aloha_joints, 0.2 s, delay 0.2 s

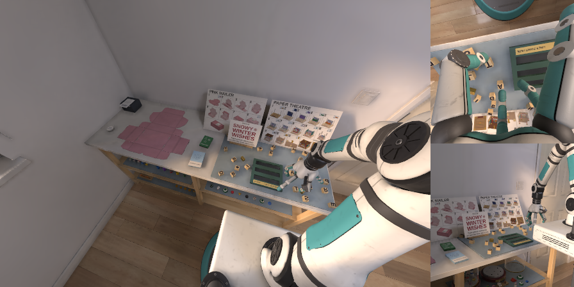R joints 14 14 130 0 36 -40, 439 -93 131, 0 0 -100, 90 44 0, 72, tips 0 -52 147, 113 -37 129, 23 32 147, -23 32 147, -113 -37 129. Torso joints 688. Base. Camera 14 209 828, 59 19 -78, 30 -95 0
[0.242, 0.240, 2.277, 0.002, 0.626, -0.704, 0.46, 0.000, -0.052, 0.147, 0.113, -0.037, 0.129, 0.023, 0.032, 0.147, -0.023, 0.032, 0.147, -0.113, -0.037, 0.129, 0.688, 0.000, 0.000, 0.000]

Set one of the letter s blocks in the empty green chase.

[0.382, 0.323, 2.288, -0.008, 0.528, -0.534, 0.29, 0.000, -0.034, 0.146, 0.113, -0.037, 0.129, 0.015, 0.022, 0.146, -0.016, 0.022, 0.146, -0.113, -0.037, 0.129, 0.688, 0.000, 0.000, 0.000]
